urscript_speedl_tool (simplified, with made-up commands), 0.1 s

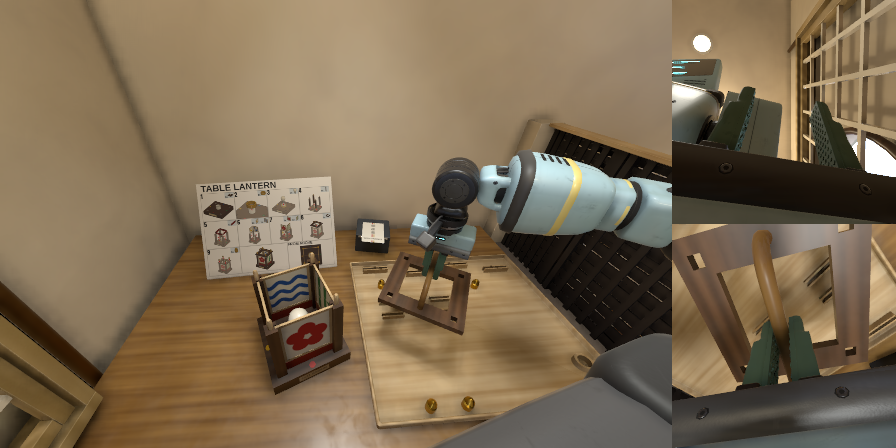R 206 392 386, 1 100 -1, -88 1 47, 11. L -284 405 -73, -19 -88 44, -96 7 -26, 52. Base. Camera 1455, 0 57 82, 100 0 0

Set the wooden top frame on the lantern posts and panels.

right: speedl(in_tool([0.093, 0.169, -0.133, 0.00, 0.00, 0.46]), a=5)
right: rq_move(255)
left: speedl(in_tool([0.000, 0.000, 0.000, 0.00, 0.00, 0.00]), a=5)
left: rq_move(135)
set_base([0.000, 0.000, 0.00])
